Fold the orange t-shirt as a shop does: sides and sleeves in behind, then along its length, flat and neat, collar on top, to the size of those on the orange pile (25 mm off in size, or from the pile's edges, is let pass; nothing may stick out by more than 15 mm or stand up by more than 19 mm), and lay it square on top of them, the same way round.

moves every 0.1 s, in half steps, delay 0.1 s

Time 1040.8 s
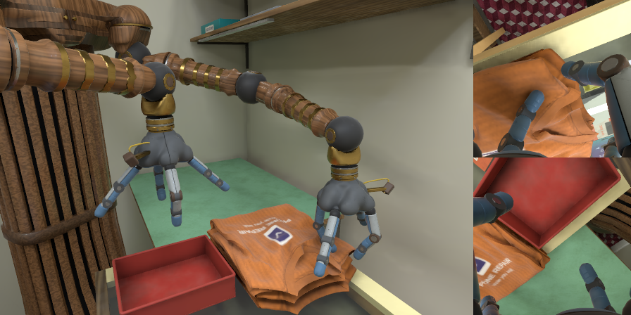C516 R457574412500600500457500590129t500425679i646500658m500574679r354500657e395486331 L562606410504599490577491437040t500530679i646500658m500470679r355500659e510512507

hold
hold
hold
L501498502
L503498500
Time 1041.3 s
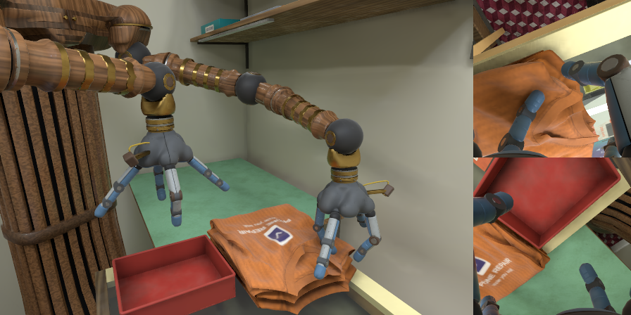C516 R457574412500600500457500590129t500425679i646500658m500574679r354500657e395486331 L562606410504599490577490437039t500530679i646500658m500471678r355500659e510512507

L504500499m501499501
L503500497
L504498499
L507498499
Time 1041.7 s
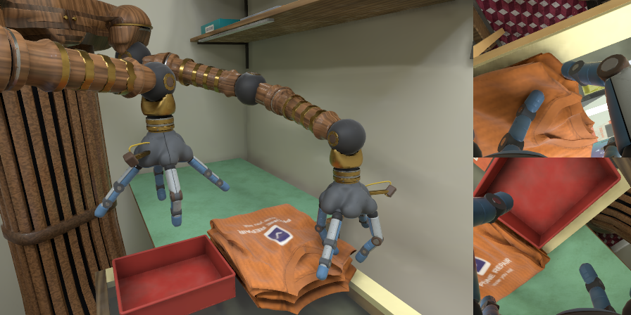C516 R457574412500600500457500590129t500425679i646500658m500574679r354500657e395486331 L563606409504599490577491437040t500530679i646500658m500470679r355500659e509513505

L507500499
L506500498
L506498498
L504498499
